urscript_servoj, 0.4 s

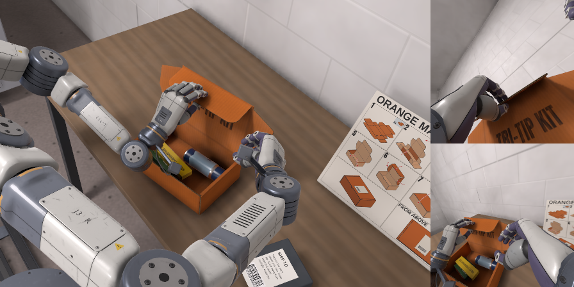R joints 50 88 -69 95 164 -38 -40, 512 -374 1076, 6 76 -64, 96 12 24, 23, tips 16 31 123, 21 68 125, 4 70 125, -13 71 122, -28 73 109. L joints 55 -12 -103 65 -56 -96 107, 590 -169 1050, 98 4 -18, -18 -1 -98, 6, tips 15 -40 123, 21 -61 126, 5 -61 126, -13 -60 123, -27 -58 108. Torso joints 780. Base. Camera -40 -746 1798, 53 43 -73, 69 -72 7
servoj([0.8766, 1.5335, -1.1960, 1.6576, 2.8687, -0.6569, -0.6961]) # right
rq_move(194) # right
set_thumb([0.016, 0.031, 0.123]) # right
set_index([0.021, 0.068, 0.125]) # right
set_middle([0.004, 0.070, 0.125]) # right
set_ring([-0.013, 0.071, 0.122]) # right
set_little([-0.028, 0.073, 0.109]) # right
servoj([0.9612, -0.2061, -1.7945, 1.1335, -0.9773, -1.6718, 1.8603]) # left
rq_move(239) # left
set_thumb([0.015, -0.040, 0.123]) # left
set_index([0.021, -0.061, 0.126]) # left
set_middle([0.005, -0.061, 0.126]) # left
set_ring([-0.013, -0.060, 0.123]) # left
set_little([-0.027, -0.058, 0.108]) # left
set_torso([0.780])
set_base([0.000, 0.000, 0.0000])

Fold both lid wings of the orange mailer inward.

servoj([0.2980, 1.4231, -0.6034, 1.5983, 2.8792, -0.5825, -0.5807]) # right
rq_move(174) # right
set_thumb([0.015, 0.024, 0.125]) # right
set_index([0.021, 0.070, 0.125]) # right
set_middle([0.004, 0.070, 0.126]) # right
servoj([0.9591, -0.1564, -1.6524, 1.3308, -0.8892, -1.6217, 1.6730]) # left
rq_move(156) # left
set_thumb([0.015, -0.024, 0.123]) # left
set_index([0.020, -0.075, 0.125]) # left
set_middle([0.004, -0.079, 0.124]) # left
set_ring([-0.013, -0.072, 0.122]) # left
set_little([-0.028, -0.072, 0.109]) # left
